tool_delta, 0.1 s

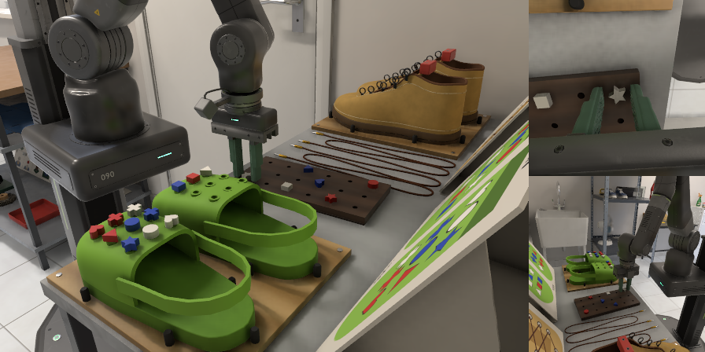R -44 345 709, 0 100 0, -84 0 55, 29. Camera 365, -2 45 89, 100 4 0

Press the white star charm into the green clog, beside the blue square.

R500500500500500500471
